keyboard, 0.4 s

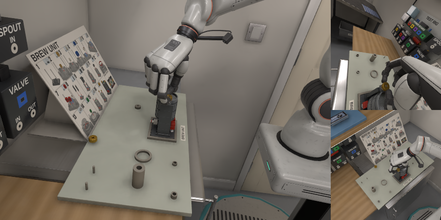R 44 335 627, 0 100 0, -68 0 -74, 0, tips 11 50 154, 38 81 156, 9 63 99, -14 59 88, -31 57 79. Base. Camera 1342, 6 51 86, 99 -12 0

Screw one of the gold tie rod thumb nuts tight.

> thumb 6 -1 0 index -5 3 0
